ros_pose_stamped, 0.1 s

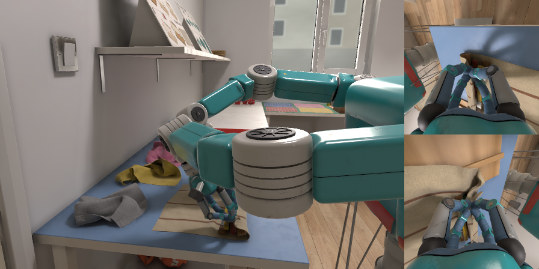R 445 -66 49, -53 1 -85, -60 70 39, 1, tips 0 -10 120, 6 0 118, 0 4 117, -7 0 119. L 439 104 42, -52 0 -86, 61 70 -37, 0, tips 0 2 117, 7 0 120, 0 -10 121, -7 0 120. Base. Camera 398 663 371, 17 -95 -24, -98 -18 0
right_pose: {position: {x: 0.4447, y: -0.0662, z: 0.0493}, orientation: {x: 0.368, y: -0.887, z: -0.112, w: 0.254}}
right_gripper: {position: 0.0006}
right_thumb: {thumb_x: 0.0000, thumb_y: -0.0096, thumb_z: 0.1199}
right_index: {index_x: 0.0061, index_y: 0.0000, index_z: 0.1183}
right_middle: {middle_x: 0.0000, middle_y: 0.0044, middle_z: 0.1174}
right_ring: {ring_x: -0.0073, ring_y: 0.0000, ring_z: 0.1193}
left_pose: {position: {x: 0.4392, y: 0.1039, z: 0.0422}, orientation: {x: -0.371, y: -0.889, z: 0.104, w: 0.248}}
left_gripper: {position: 0.0000}
left_thumb: {thumb_x: 0.0000, thumb_y: 0.0024, thumb_z: 0.1168}
left_index: {index_x: 0.0072, index_y: 0.0000, index_z: 0.1200}
left_middle: {middle_x: 0.0000, middle_y: -0.0096, middle_z: 0.1210}
left_ring: {ring_x: -0.0069, ring_y: 0.0000, ring_z: 0.1202}
base: {forward: 0.0000, left: 0.0000, turn_left: 0.000}

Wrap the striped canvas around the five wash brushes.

right_pose: {position: {x: 0.4489, y: -0.0698, z: 0.0445}, orientation: {x: 0.365, y: -0.883, z: -0.115, w: 0.272}}
right_gripper: {position: 0.0000}
right_thumb: {thumb_x: 0.0000, thumb_y: 0.0052, thumb_z: 0.1104}
right_index: {index_x: -0.0127, index_y: 0.0000, index_z: 0.1050}
right_middle: {middle_x: 0.0000, middle_y: -0.0123, middle_z: 0.1052}
right_ring: {ring_x: 0.0137, ring_y: 0.0000, ring_z: 0.1037}
left_pose: {position: {x: 0.4453, y: 0.1079, z: 0.0365}, orientation: {x: -0.365, y: -0.883, z: 0.110, w: 0.275}}
left_thumb: {thumb_x: 0.0000, thumb_y: -0.0056, thumb_z: 0.1112}
left_index: {index_x: -0.0158, index_y: 0.0000, index_z: 0.1026}
left_middle: {middle_x: 0.0000, middle_y: 0.0169, middle_z: 0.1014}
left_ring: {ring_x: 0.0161, ring_y: 0.0000, ring_z: 0.1028}
base: {forward: -0.0002, left: 0.0000, turn_left: 0.000}
